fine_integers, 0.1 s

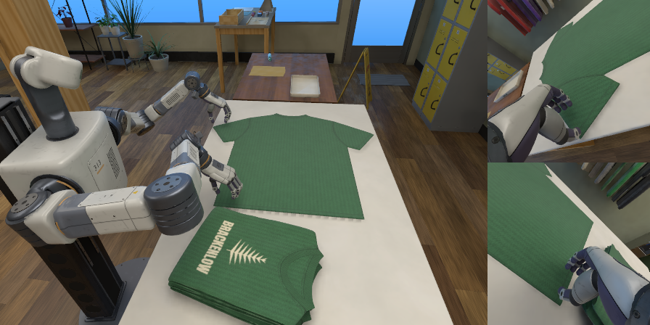R 471 41 48, 0 0 -100, 100 -8 0, 40, tips 15 21 124, 21 75 125, 4 77 125, -12 76 122, -27 78 109. L 431 546 49, 0 0 -100, -100 0 0, 46, tips 15 -15 125, 21 -76 125, 4 -76 125, -12 -76 122, -27 -78 109. Base. Camera 536 -683 711, 0 80 -60, 100 -3 -3
47111,4140,4835,-23084,-21298,3,4016,1517,2086,12421,2081,7508,12527,428,7695,12534,-1220,7636,12165,-2749,7840,10929,43119,54568,4859,22187,-22217,-6,4619,1539,-1488,12477,2080,-7628,12546,432,-7586,12529,-1222,-7645,12157,-2735,-7837,10907,0,0,0

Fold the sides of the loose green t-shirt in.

46449,3797,3692,-23150,-21236,-46,3514,1517,2153,12407,2082,7369,12462,426,7519,12536,-1224,7658,12161,-2751,7831,10931,43501,54656,3701,22213,-22218,7,3954,1539,-2231,12377,2080,-7184,12496,431,-7345,12480,-1225,-7665,12152,-2735,-7773,10919,-5,-26,0
